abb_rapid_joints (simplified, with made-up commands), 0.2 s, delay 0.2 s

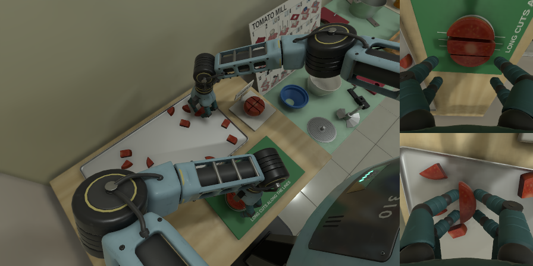R joints 72 11 -101 53 -96 68 36, 550 -79 885, 0 0 -100, -99 -17 0, 18, tips 19 -16 131, 19 18 131, -19 17 131, -19 -17 131. L joints 79 15 -118 124 -111 82 -62, 233 64 924, -1 22 -98, -100 -7 0, 80, tips 18 48 131, 19 -48 131, -19 -47 131, -19 48 131. Torso joints 824. Base. Camera 247 207 1554, 31 -29 -90, -64 -76 2
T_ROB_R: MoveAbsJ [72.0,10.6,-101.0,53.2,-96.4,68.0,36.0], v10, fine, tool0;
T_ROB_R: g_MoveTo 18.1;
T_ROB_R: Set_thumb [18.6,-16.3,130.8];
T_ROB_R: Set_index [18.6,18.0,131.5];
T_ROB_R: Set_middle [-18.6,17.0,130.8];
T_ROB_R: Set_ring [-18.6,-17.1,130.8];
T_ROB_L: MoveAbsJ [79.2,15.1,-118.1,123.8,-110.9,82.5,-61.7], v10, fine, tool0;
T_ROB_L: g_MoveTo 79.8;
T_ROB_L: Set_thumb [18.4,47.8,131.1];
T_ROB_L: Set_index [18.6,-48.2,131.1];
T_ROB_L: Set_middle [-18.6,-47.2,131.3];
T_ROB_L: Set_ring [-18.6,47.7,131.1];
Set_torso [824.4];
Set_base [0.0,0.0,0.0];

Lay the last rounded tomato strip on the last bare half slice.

T_ROB_R: MoveAbsJ [78.2,28.3,-104.5,90.3,-101.4,70.4,34.8], v800, fine, tool0;
T_ROB_R: g_MoveTo 3.6;
T_ROB_R: Set_thumb [18.6,-13.1,129.7];
T_ROB_R: Set_index [18.6,12.0,130.1];
T_ROB_R: Set_middle [-18.6,12.8,129.3];
T_ROB_R: Set_ring [-18.6,-13.6,130.2];
T_ROB_L: MoveAbsJ [81.2,32.5,-114.2,120.7,-102.8,79.0,-57.4], v400, fine, tool0;
T_ROB_L: g_MoveTo 78.9;
T_ROB_L: Set_thumb [18.4,47.5,131.1];
T_ROB_L: Set_index [18.6,-47.5,131.1];
T_ROB_L: Set_middle [-18.6,-47.6,131.2];
T_ROB_L: Set_ring [-18.6,48.1,130.9];
